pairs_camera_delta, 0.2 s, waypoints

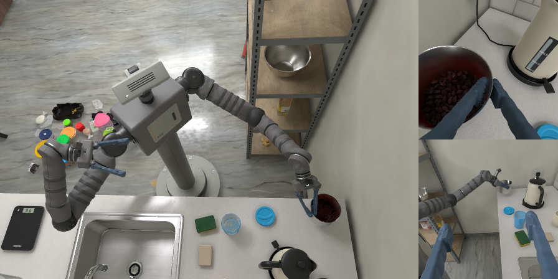R -325 67 1122, 96 9 25, 4 86 -50, 124. L 447 322 1283, 26 95 17, -96 27 -4, 2. Camera 2364, -9 -45 -89

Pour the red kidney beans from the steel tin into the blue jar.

R: position x=+0 y=+0 z=+0 | L: position x=-38 y=-14 z=-37 rotation rx=-0.3 ry=+0.5 rz=+0.6 grip=-1
